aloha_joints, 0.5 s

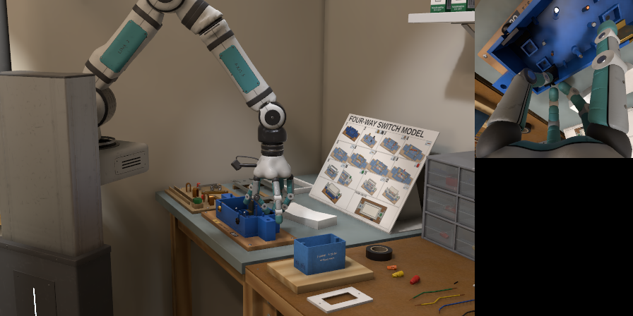R joints 61 30 115 0 34 -26, 291 -419 57, 0 -1 -100, 82 -57 1, 17, tips 0 -16 146, 96 -31 142, 11 12 146, -10 13 146, -89 -28 145. Torso joints 777. Base. Camera -1103 -1153 521, 84 51 -20, 52 -86 -1
[1.066, 0.530, 2.007, -0.001, 0.592, -0.457, 0.10, 0.000, -0.016, 0.146, 0.096, -0.031, 0.142, 0.011, 0.012, 0.146, -0.010, 0.013, 0.146, -0.089, -0.028, 0.145, 0.777, 0.000, 0.000, 0.000]

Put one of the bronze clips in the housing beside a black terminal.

[0.894, 0.373, 2.183, -0.005, 0.538, -0.774, 0.14, 0.000, -0.019, 0.146, 0.106, -0.034, 0.135, 0.011, 0.015, 0.146, -0.011, 0.015, 0.146, -0.106, -0.035, 0.135, 0.777, 0.000, 0.000, 0.000]
